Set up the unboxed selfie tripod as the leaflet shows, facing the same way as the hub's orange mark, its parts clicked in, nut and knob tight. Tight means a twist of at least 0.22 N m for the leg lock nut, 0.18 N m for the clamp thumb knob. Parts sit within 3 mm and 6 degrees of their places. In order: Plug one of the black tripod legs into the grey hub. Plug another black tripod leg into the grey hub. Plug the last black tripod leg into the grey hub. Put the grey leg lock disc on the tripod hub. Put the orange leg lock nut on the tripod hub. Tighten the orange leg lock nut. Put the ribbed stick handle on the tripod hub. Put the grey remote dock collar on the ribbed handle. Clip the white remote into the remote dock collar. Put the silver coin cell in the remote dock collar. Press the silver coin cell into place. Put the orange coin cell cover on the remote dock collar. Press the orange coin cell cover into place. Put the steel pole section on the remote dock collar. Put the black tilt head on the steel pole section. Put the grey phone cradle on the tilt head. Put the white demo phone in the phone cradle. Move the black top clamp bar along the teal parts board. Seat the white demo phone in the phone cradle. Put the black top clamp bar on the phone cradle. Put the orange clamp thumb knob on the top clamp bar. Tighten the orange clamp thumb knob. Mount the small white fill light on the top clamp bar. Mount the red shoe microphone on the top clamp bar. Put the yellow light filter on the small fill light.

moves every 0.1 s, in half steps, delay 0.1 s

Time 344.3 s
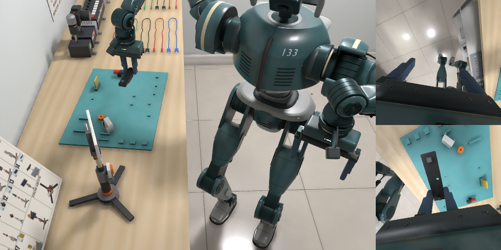C545 R444704514501600501403501525027e485611565 L576673379500600499415501553110e650631389

R491428381498480500500
R491432381498480498500
R489434379498480498500e435504431
R489438379498480500500e446488415
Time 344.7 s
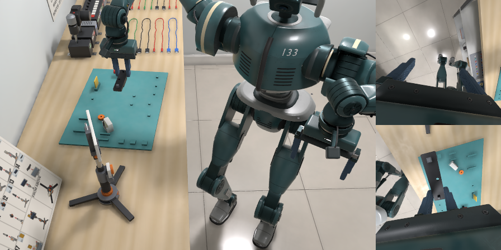C545 R443689489501600501400501509027e472614557 L576673379500600499415501553110e650631389

R490438377498478500500e460476402
R490440377498478500500e473468393
R488444375498478500500e481472387
R488448371496478500500e475494389
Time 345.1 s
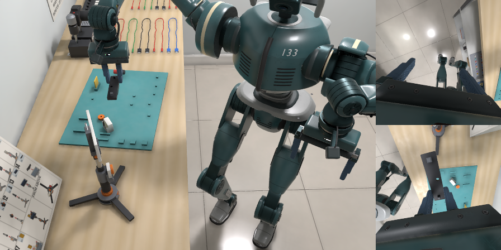C545 R441676463500600502400501493027e463609536 L576673379500600499415501553110e650631389

R488452373496478500500e469518392
R487460379498478500500e471528393
R489470389498480500500e479530397
R492490416498486500500e486528419
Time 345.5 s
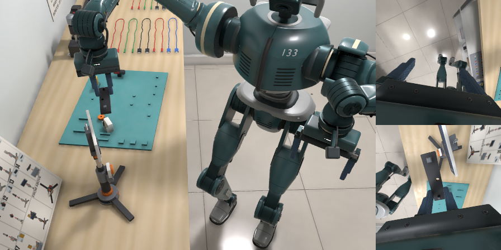C545 R439667437501600501403501477027e458611512 L576673379500600499415501553110e650631389

R495508444498490500500e492522448
R495518474
R496518492
hold
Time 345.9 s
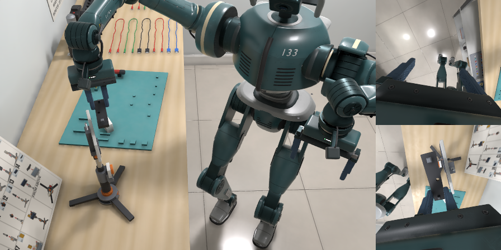C545 R439668426501600501404501471027e456615499 L576673379500600499415501553110e650631389

R500504500
R500502500
hold
hold
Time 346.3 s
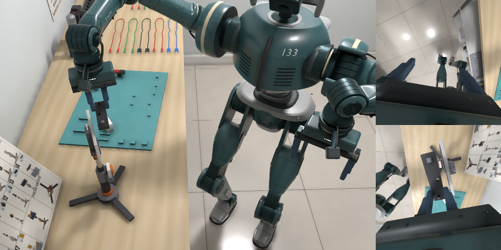C545 R439669426501600500404501471027e456616499 L576673379500600499415500553110e650631389

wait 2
R500490500
R500482502
R504484510500506500500
R507498522500516500500
